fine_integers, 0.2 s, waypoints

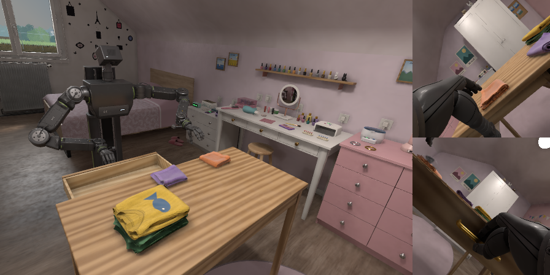R 447 -140 733, 70 0 -71, 71 1 70, 8, tips 13 31 104, 16 51 106, 4 52 106, -11 52 103, -22 46 92. L 637 296 862, 57 1 -82, -82 0 -57, 81, tips 12 9 104, 18 -85 106, 3 -87 106, -11 -88 102, -24 -87 87. Base. Camera 1576 -501 1387, -68 64 -37, 66 75 8
44749,-14004,73282,17551,17710,7257,813,1312,3090,10421,1609,5149,10614,389,5176,10624,-1053,5219,10275,-2234,4620,9153,63707,29647,86185,-18721,18679,-5863,8060,1245,893,10375,1751,-8494,10559,333,-8725,10558,-1053,-8821,10219,-2352,-8656,8652,0,0,0

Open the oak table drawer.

44285,-14077,73731,17633,17743,7282,1457,1312,2490,10421,1609,5549,10515,389,5676,10524,-1053,5619,10175,-2334,5420,9153,63721,29669,86163,-18726,18683,-5858,8060,1251,804,10439,1757,-8725,10474,338,-8744,10556,-1048,-8838,10215,-2341,-8591,8648,0,0,0
